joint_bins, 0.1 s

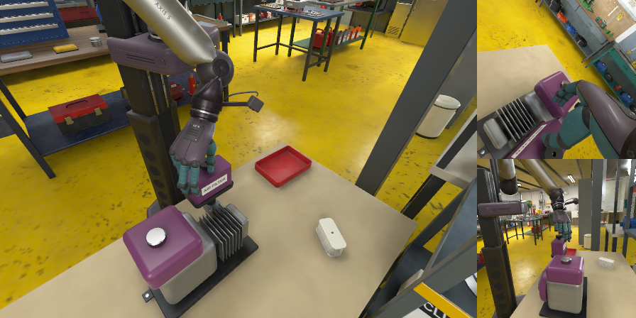R joints 78 60 48 118 -115 63 135, 359 -326 288, 0 0 -100, 3 -100 0, 60, tips 14 6 124, 24 81 125, 6 81 125, -10 40 66, -21 39 59. Torso joints 887. Base. Camera 589 -617 674, -32 67 -67, 90 44 1

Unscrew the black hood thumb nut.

125 127 129 135 128 132 136 159 128 131 128 128 128 128 128 128 128 128 128 128 128 128 128 128 128 128 128
